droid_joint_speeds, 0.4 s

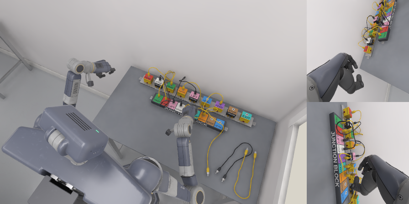R joints 70 42 -81 114 20 -65 -18, 526 -264 153, 43 -44 -79, 78 61 8, 11, tips 18 29 106, 18 66 108, 6 43 74, -10 40 66, -21 39 60. L joints 48 45 -32 103 48 -96 -35, 521 291 228, 23 14 -96, -77 64 -9, 10, tips 17 -29 106, 17 -65 108, 6 -43 74, -10 -40 66, -22 -39 60. Torso joints 640. Base. Camera -15 -319 1236, 42 24 -87, 45 -89 -3

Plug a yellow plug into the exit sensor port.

[0.48, 0.36, 0.12, -0.21, 1.59, 0.04, -0.96, 0.89, 0.000, 0.000, 0.000, 0.000, 0.000, 0.000, 0.000, 0.000, 0.000, 0.000, 0.000, 0.000, 0.000, 0.000, 0.000, 0.00, 0.00, 0.00, 0.00, 0.00, 0.00, 0.00, 0.89, 0.000, 0.000, 0.000, 0.000, 0.000, 0.000, 0.000, 0.000, 0.000, 0.000, 0.000, 0.000, 0.000, 0.000, 0.000, 0.000, 0.000, 0.000, 0.000]
